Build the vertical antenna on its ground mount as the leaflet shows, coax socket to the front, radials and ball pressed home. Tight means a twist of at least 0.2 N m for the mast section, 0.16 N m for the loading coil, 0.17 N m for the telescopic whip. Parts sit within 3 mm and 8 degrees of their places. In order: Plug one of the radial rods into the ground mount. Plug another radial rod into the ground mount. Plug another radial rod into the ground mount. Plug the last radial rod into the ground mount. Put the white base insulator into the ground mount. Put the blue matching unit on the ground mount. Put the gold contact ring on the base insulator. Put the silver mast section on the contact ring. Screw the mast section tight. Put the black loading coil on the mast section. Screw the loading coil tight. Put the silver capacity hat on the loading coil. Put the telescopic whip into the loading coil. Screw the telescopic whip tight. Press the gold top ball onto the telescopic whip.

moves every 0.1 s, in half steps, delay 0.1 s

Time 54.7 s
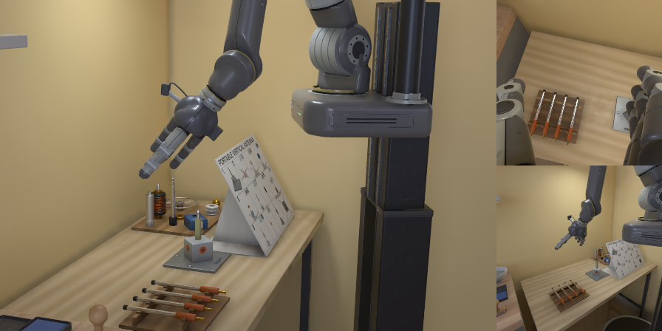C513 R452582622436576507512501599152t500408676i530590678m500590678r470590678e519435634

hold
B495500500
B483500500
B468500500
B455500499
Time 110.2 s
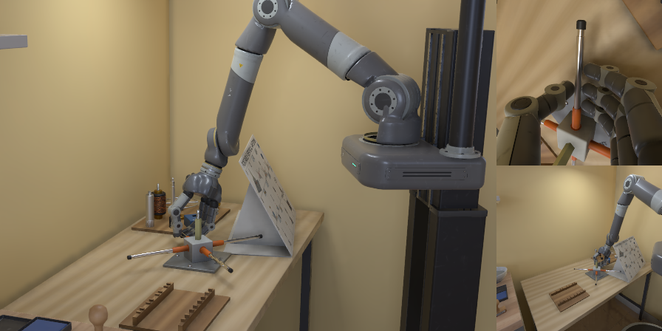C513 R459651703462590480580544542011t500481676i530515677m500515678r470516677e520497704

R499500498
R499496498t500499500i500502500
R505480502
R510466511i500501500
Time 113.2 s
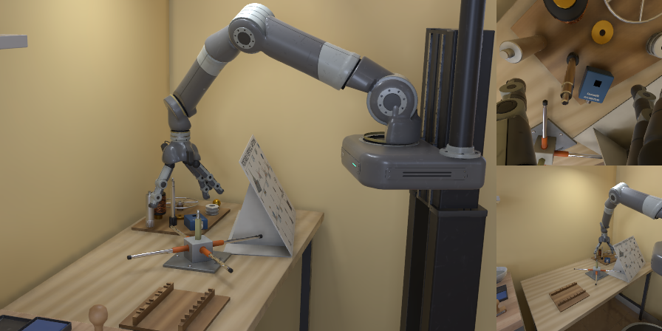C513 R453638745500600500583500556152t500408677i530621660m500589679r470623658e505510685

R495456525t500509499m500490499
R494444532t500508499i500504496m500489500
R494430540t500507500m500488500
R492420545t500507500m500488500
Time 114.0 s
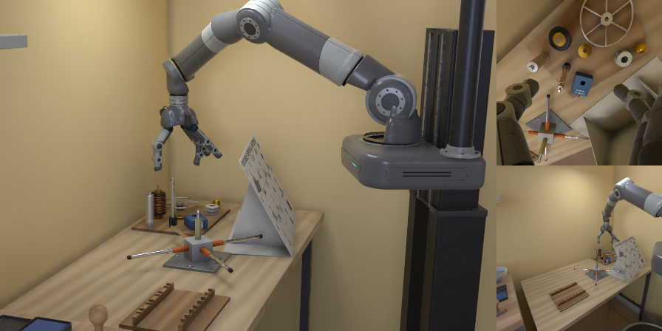C513 R450610760500600500583500556109t500429677i530620661m500561678r470624657e510504691

R506454542t500509499m500488500
R513474538t500509500m500488500
R522500534t500510500m500488500
R529520530t500510500m500495500
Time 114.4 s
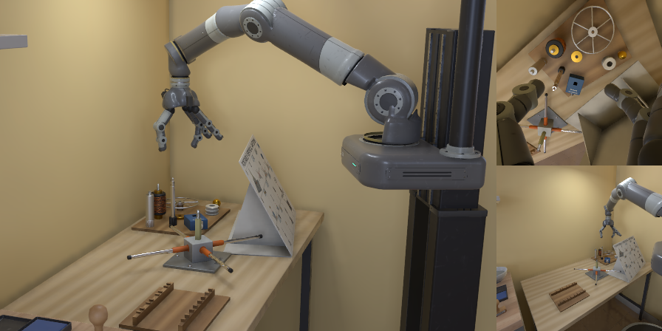C513 R451600770500600500583500556086t500438676i530620661m500547678r470624657e512504697

R537544523t500510500m500495500
R544562520t500509500m500497500
R546574514t500512500
R547578512t500512500
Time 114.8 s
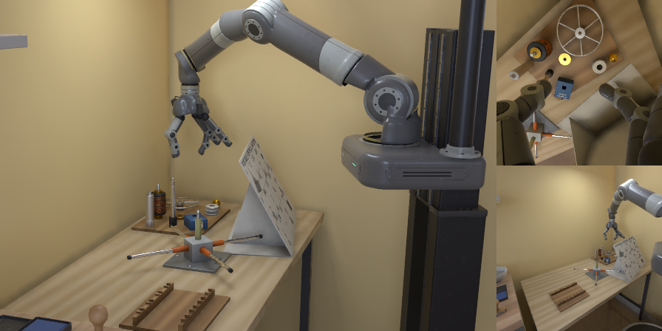C513 R459609776500600500582500557068t500448676i530620661m500539678r470624657e513505701

R548582509t500506500i500504497m500489498r500499500
R547582507t500502500i500505496m500499500r500500499
R542578507t500504499m500495499r500500499
R536570508t500503500m500505501r500502499
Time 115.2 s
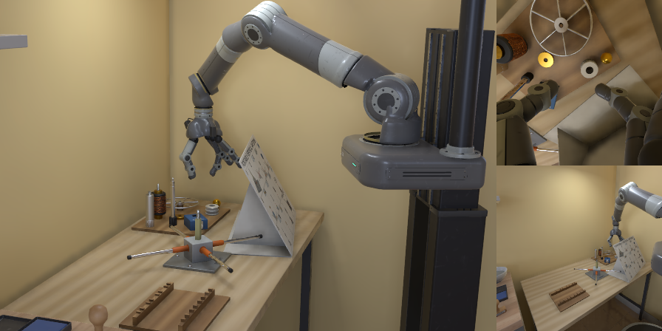C513 R471629778500600499582500557053t500457676i530623659m500533678r470623658e512510706

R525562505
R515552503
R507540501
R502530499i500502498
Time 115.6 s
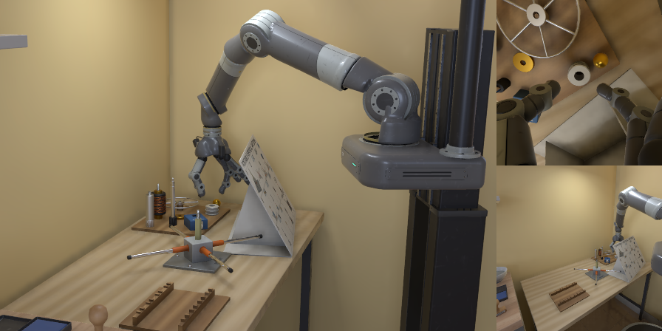C513 R475641779500600499583500556054t500460676i530623658m500537678r470625656e512515708

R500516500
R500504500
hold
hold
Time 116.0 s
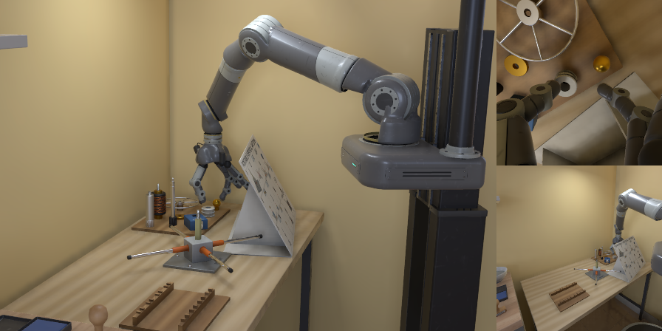C513 R476645780500600500583500556054t500460676i530623659m500537678r470625657e511517709

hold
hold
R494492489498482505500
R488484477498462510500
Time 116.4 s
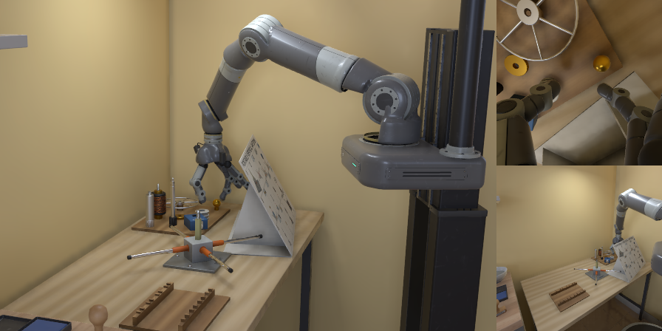C513 R476645779500600500583500556054t500460676i530623659m500537678r470625657e511517709

R485476467500444513500
R481474460499432516500
R483484464501440515500
R489502474501458511500
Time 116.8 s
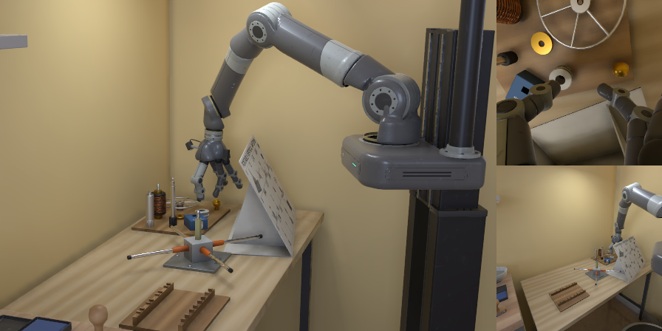C513 R472641772491600498553507585054t500460676i530623659m500537678r470625657e517507711

R493522486499476507500
R497532495499490503500
R500524500
R499508498
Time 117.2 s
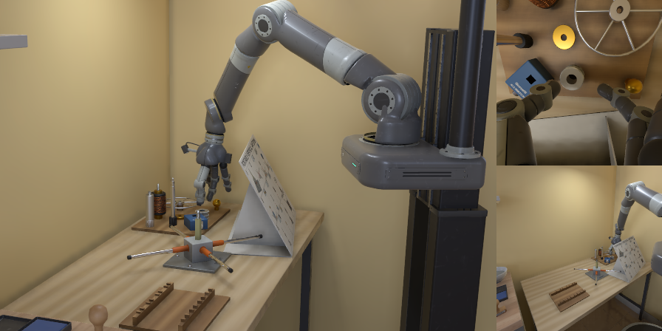C513 R470644769486599496532509594054t500460676i530623659m500537678r470625657e520506714

hold
hold
R500494496507516501500
R498488492515534503500
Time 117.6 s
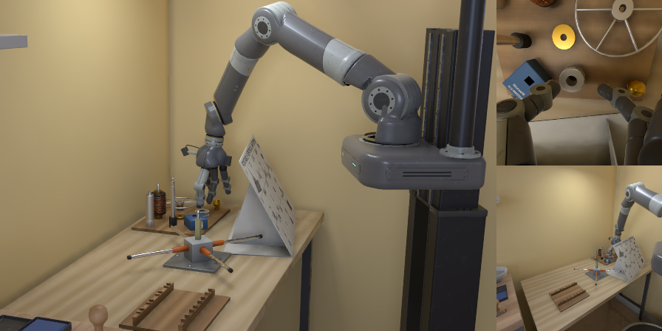C513 R470645769486599496533509594054t500460676i530623659m500537678r470625657e520507714

R496482484522554507500
R497480481528568510500
R495478482532572517500
R495480482532570522500
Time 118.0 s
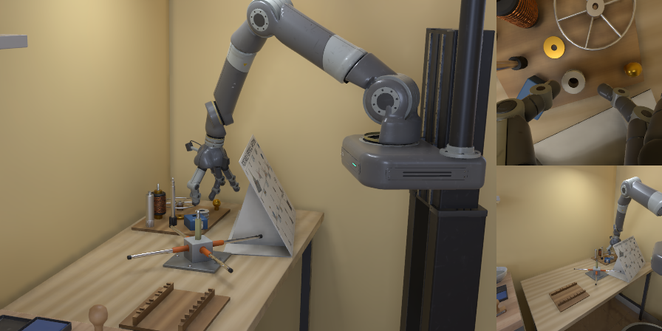C513 R470642766483597516566499575054t500460676i530623659m500537678r470625657e515500700

R498494488525554518500
R498510492516536514500
R500528496509520509500
R501536497506510503500
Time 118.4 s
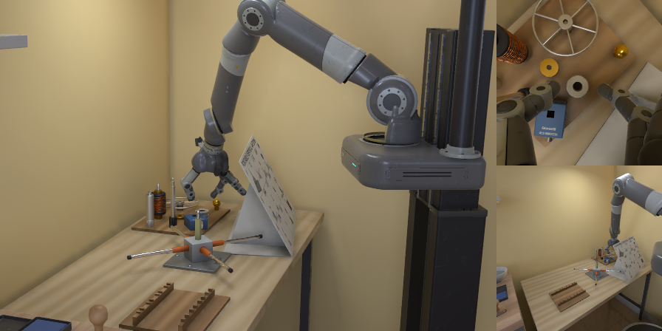C513 R469641764482590540591500542054t500460676i530623659m500537678r470625657e510500684

R500524500
R496508497
hold
R500498500
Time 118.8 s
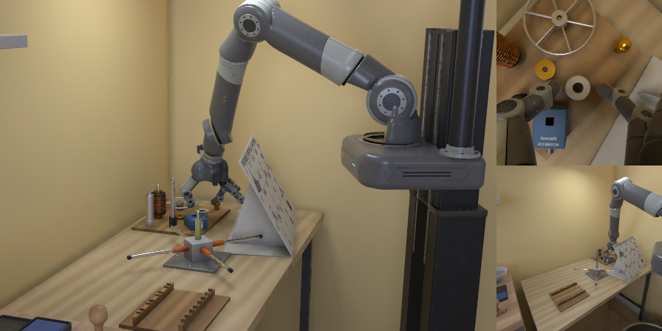C513 R469646764482588544593500538054t500460676i530623659m500537678r470625657e508503684

R501502502
R501512502
R500524500
R498528501
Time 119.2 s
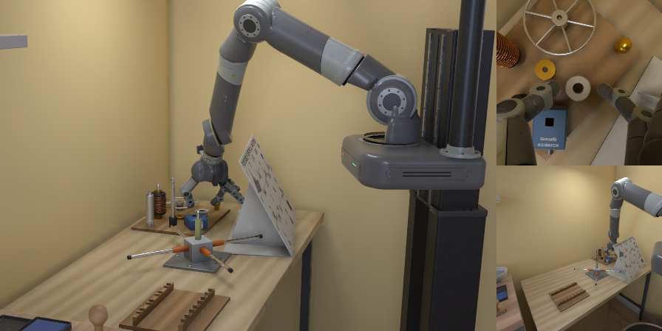C513 R469647764482588543593500538054t500460676i530623659m500537678r470625657e508504685

R500526500t500504500i500502498m500495500
R500522500t500512500m500488500
R500520500t500512500m500488500
R500514500t500504500m500498500
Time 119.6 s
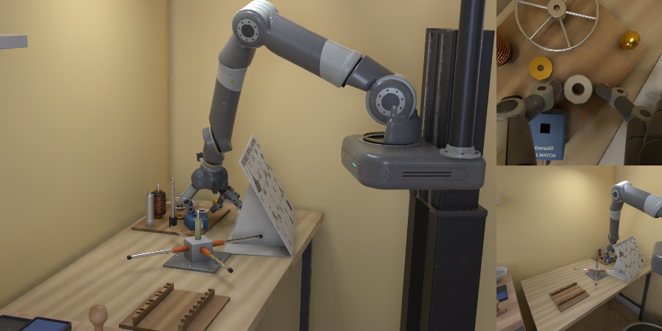C513 R469652764482588544593500538047t500463676i530622659m500533678r470625657e507508689

Rt500507498i500501499m500487496r500498501
Rt500518494i500498502m500470488r500495504
Rt500528488i500494505m500455478r500493506
Rt500528488i500492506r500492506
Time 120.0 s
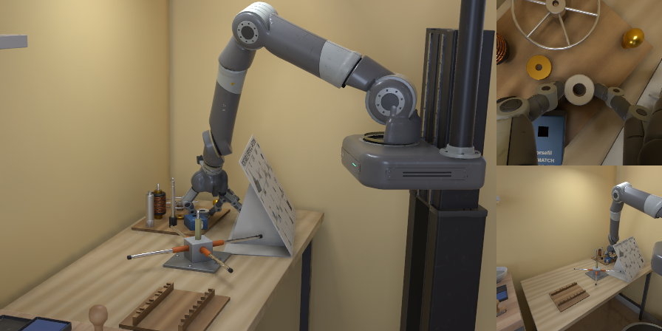C513 R469654764482588544593500538037t500468676i530621661m500529678r470622659e507509691

Rt500530488i500492506m500456479r500492506
Ri500494504r500492506
Ri500498501r500492505
R499496498r500492505
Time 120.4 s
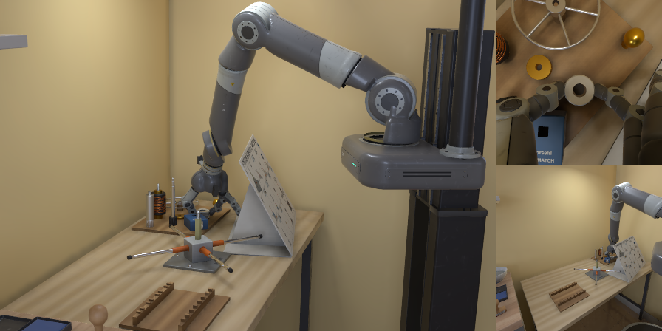C513 R469654764482588544593500538036t500469675i530607671m500528677r470612667e507509691

R499476498i500502499r500492505
R500454500500498500500r500492505
R496438502500496500500r500492505
R489428501497494499500r500493504
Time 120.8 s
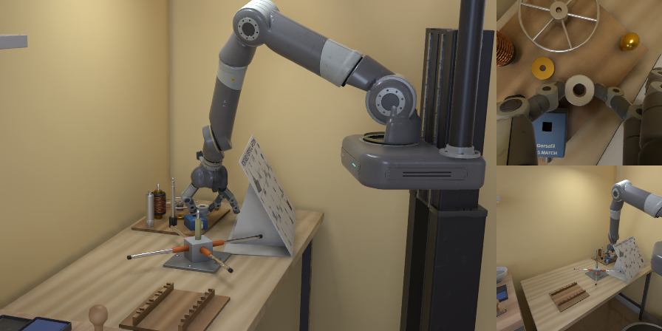C513 R468647764482588543592500539036t500470675i530606672m500528677r470603673e509503686

R482410500496490497500
R477392499498486496500
R473380501498484496500
R471378502496484497500
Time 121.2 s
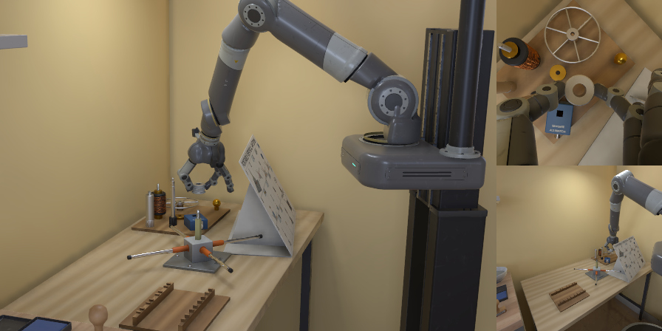C513 R465629764479589540589500546036t500470675i530607671m500528677r470598676e511495677

R471378502496484497500
R471378502499484498500
R470378500499484498500
R471380497496482497500
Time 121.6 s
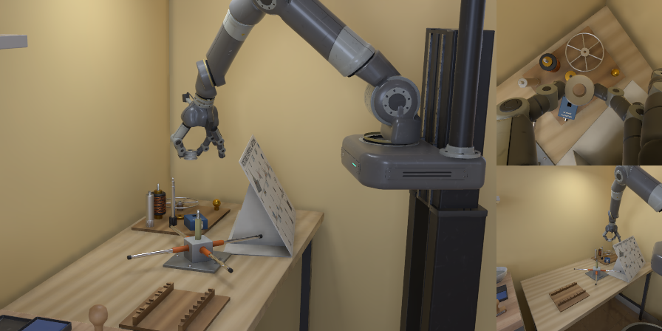C513 R458602764476590536583500556036t500470675i530607671m500528677r470597676e519485670

R473382483496482497500
R473388462499480498500
R478402432499478498500
R483422412497476499500
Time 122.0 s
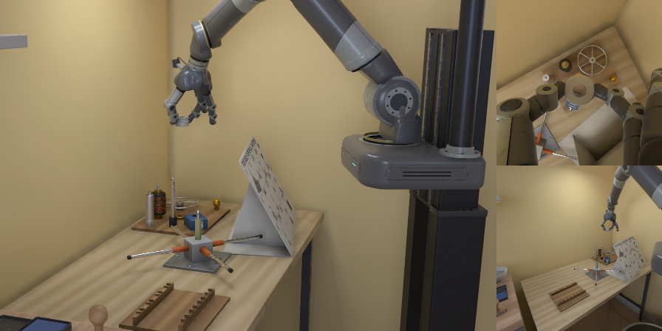C513 R453576759472591531574500568036t500470675i530607671m500528677r470597676e528476666

R488444396498478501500
R493462384500480500500
R496478376499480498500e566464467
R500490376497480499500e565470473
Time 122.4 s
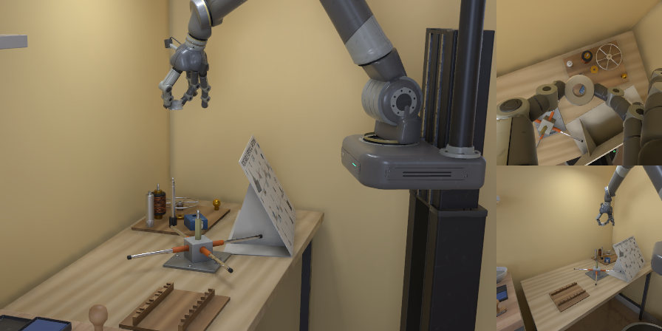C513 R450562733466591525560500580036t500470675i530607671m500528677r470597676e546464656

R501496377498482501500e560476473
R502500375500482500500
R506508375500482500500
R511520379498482501500
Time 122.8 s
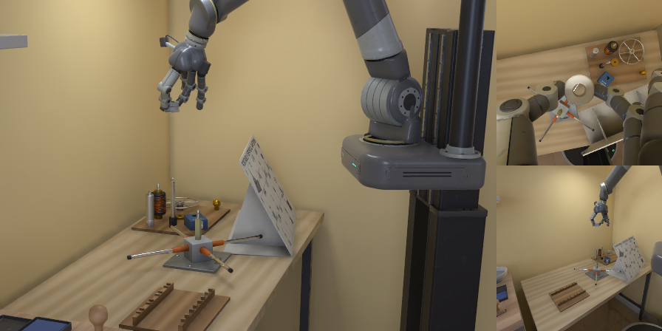C513 R451561705463591520548501588036t500470675i530607671m500528677r470597676e559459650

R519540390499480503500
R527560406499478503500
R536584431499478503500
R540596456501480502500
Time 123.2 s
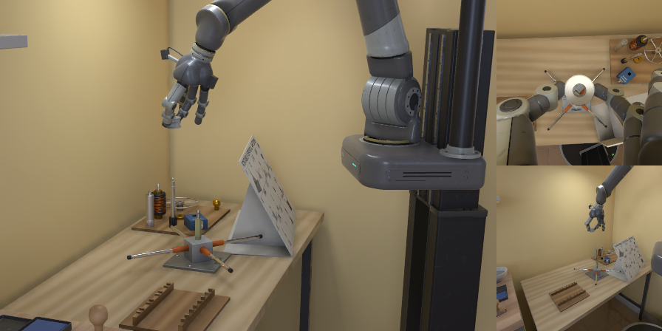C513 R456572682458590514533501594036t500470675i530607671m500528677r470597676e565458650

R534580480501486502500
R525558496499490503500
R520548503498492501500
R520546503500494500500
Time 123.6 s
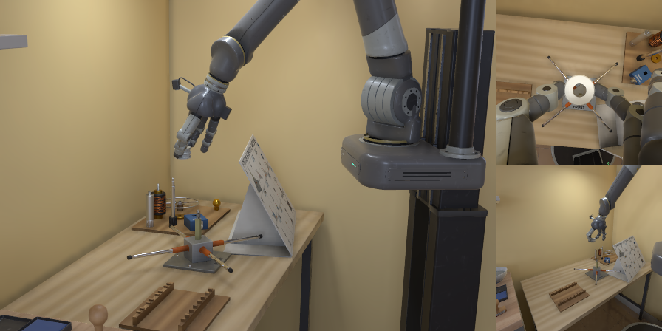C513 R463589678456589510524501597036t500470675i530607671m500528677r470597676e561458653

R518544500500494500500
R515536499498494501500
R513526502499496503500
R513524502501496502500
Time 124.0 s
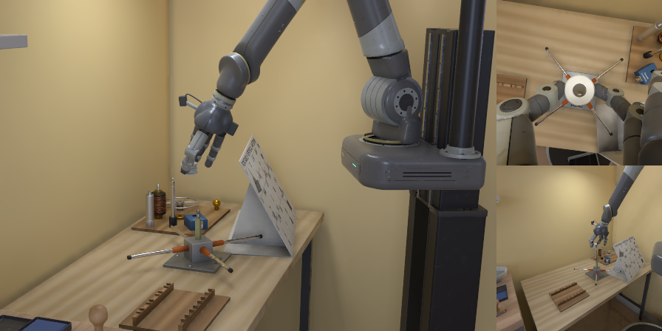C513 R466597678455589508520501598036t500470675i530607671m500528677r470597676e558459657

R511524499500496500500
R511526499500496500500
R512526501
R512524501500496500500
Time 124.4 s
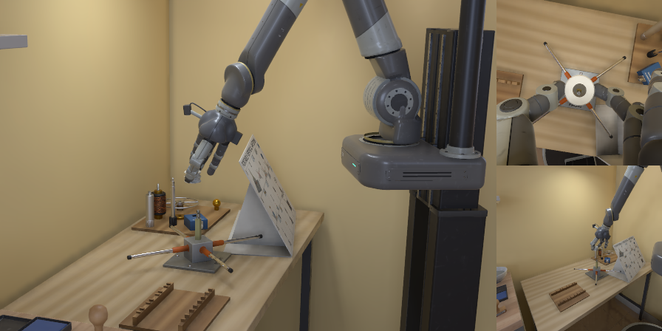C513 R468603678454589507517500599036t500470675i530607671m500528677r470597676e555460664

R510526502498496501500
R512538501498496501500
R512550501501496502500
R506550499
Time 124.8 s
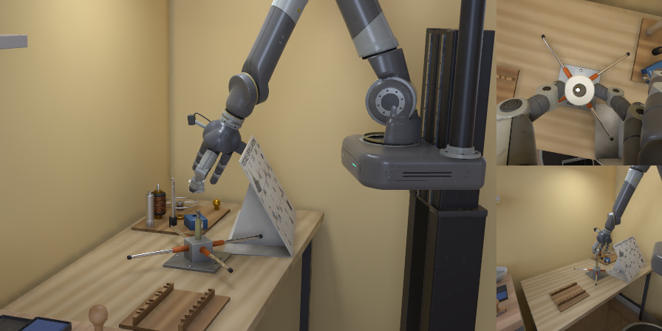C513 R471611679454588506514500599036t500470675i530607671m500528677r470597676e549464677

R504542498498498501500
R502524499
hold
R502500499
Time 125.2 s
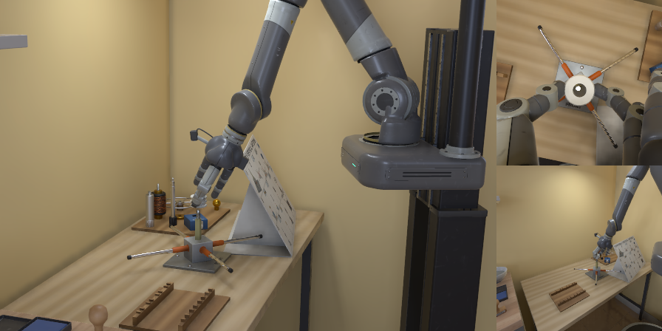C513 R472619679453588505512501599036t500470675i530607671m500528677r470597676e544467683

hold
hold
R500508500
R499516498503500501500
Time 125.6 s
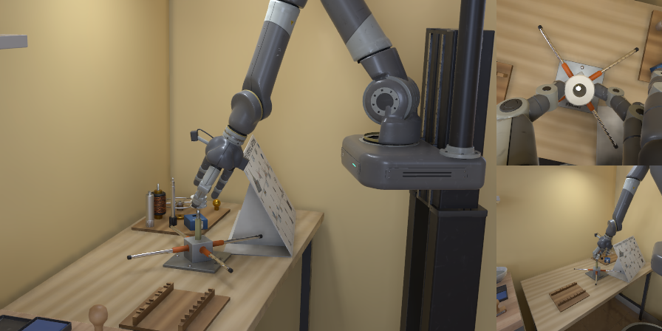C513 R472619679453588505512501599036t500470675i530607671m500528677r470597676e544467683

R499526498
R499534498
R500538500
R500538500
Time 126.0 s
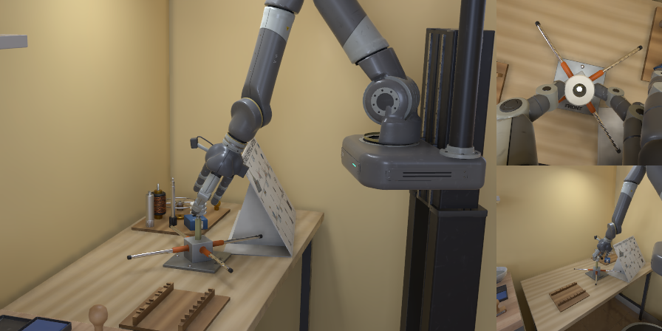C513 R472624678453588506512499599036t500470675i530607671m500528677r470597676e538471685

R500536500
R500536500
R500538500
R502538499
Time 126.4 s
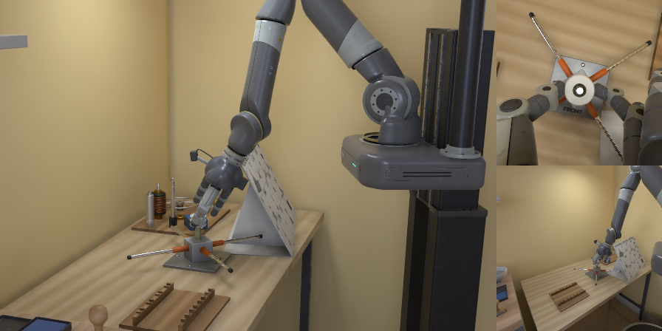C513 R472634678453588506512499599036t500470675i530607671m500528677r470597676e529480691

R502532499
R500524500
R500518500
R500512500
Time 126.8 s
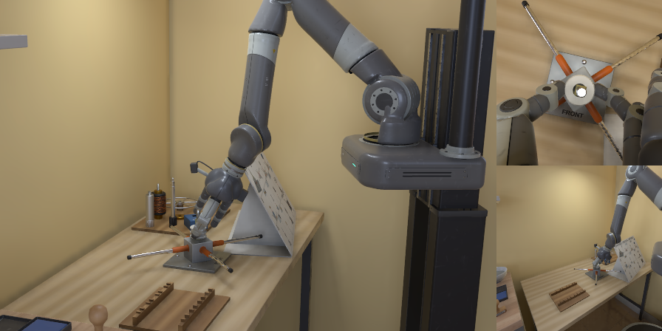C513 R472640678453588506512499599036t500470675i530607671m500528677r470597676e525485693

R500506500
hold
hold
Rt500517495m500473491
R500500500497502499500t500502500i500501500m500497500
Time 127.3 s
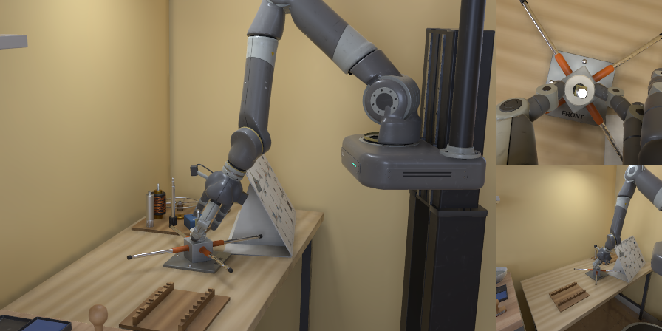C513 R472641678453588506512500599036t500470675i530607671m500529677r470597676e524486694

Rt500499500m500501500
R500502500500500500500t500497500m500502500
Rt500497500i500500501m500503500
Rt500494500i500503498m500506500r500506497
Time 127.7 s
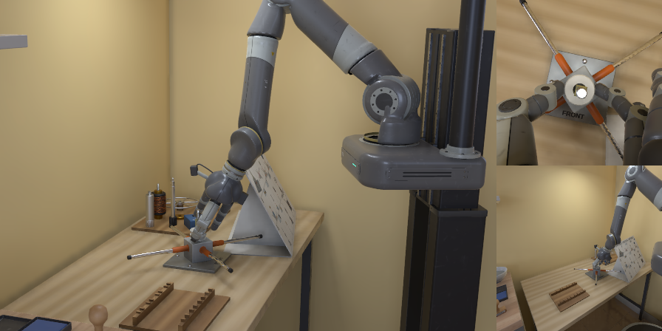C513 R472642678453588506513500599042t500466675i530608670m500532678r470597676e524486695

Rt500494500i500510493m500507500r500516491
Ri500507495m500505500r500521487
R500496500i500514489m500502500r500517488
R500478500r500511491
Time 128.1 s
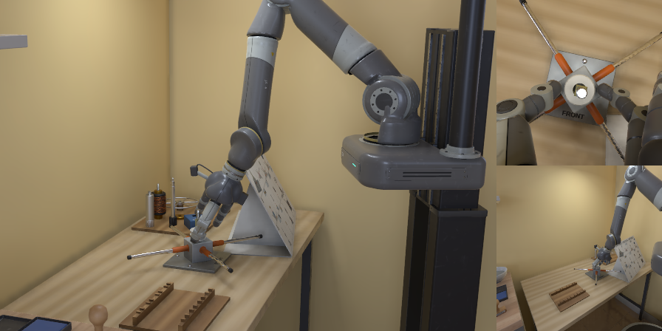C513 R472642678453588506513500599053t500461676i530614666m500538678r470614666e524486695

R500454500i500509492r500509493
R502434499i500505496r500508492
R500422500t500495500i500505496m500504500r500505496
R496418502499502498500i500505496m500505500r500503497
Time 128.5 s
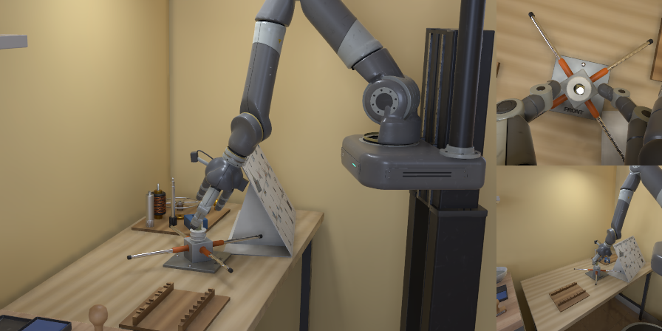C513 R472628678453588506513500599055t500460675i530622660m500538678r470623658e535474688

R492424502499504498500t500495500
R487444500499506498500
R485466506499508498500
R484478525500514496500
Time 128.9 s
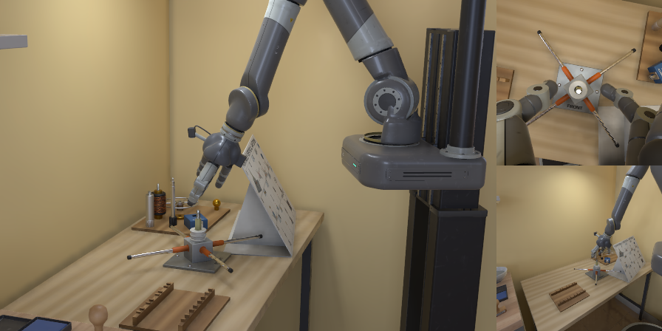C513 R470616679454588507517501599063t500456675i530624657m500542678r470624657e544466679

R486484546500520496500
R489488565498524496500
R493494585497530495500
R493496603499534494500
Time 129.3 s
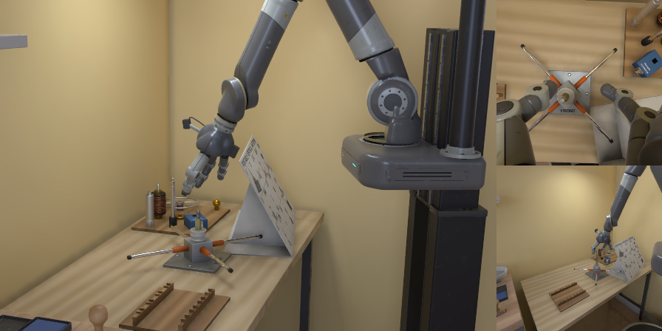C513 R467612691458590513533502594063t500456675i530625657m500542678r470625657e545465671

R493496612502536495500
R496498617503538496500
R498502621504540498500
R500512620504542498500
